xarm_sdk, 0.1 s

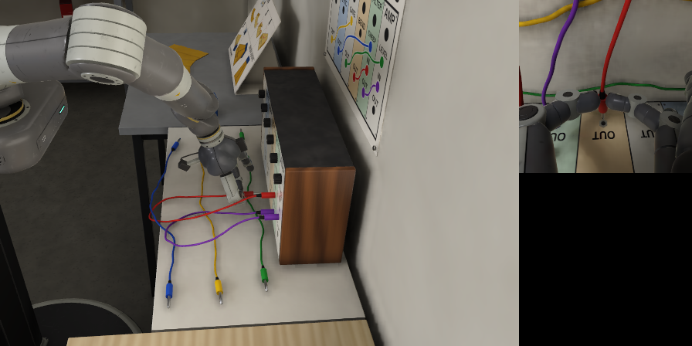R 560 111 45, 37 9 -93, -6 100 7, 6, tips 0 -19 159, 30 105 172, 0 10 161, -30 95 176. Camera 563 -949 835, 3 82 -57, 100 -2 3
arm.set_servo_cartesian([559.5, 111.3, 44.8, 175.7, 21.8, -178.0])
arm.set_gripper_position(32)
arm.move_thumb(0.0, -18.7, 158.7)
arm.move_index(30.3, 105.2, 171.6)
arm.move_middle(0.0, 10.4, 160.6)
arm.move_ring(-30.3, 95.4, 175.8)

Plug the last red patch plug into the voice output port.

arm.set_servo_cartesian([559.3, 111.7, 44.6, 175.7, 21.9, -177.9])
arm.set_gripper_position(0)
arm.move_thumb(0.0, -7.7, 152.7)
arm.move_index(30.3, 99.2, 174.6)
arm.move_middle(0.0, -5.6, 151.6)
arm.move_ring(-30.3, 92.3, 177.8)
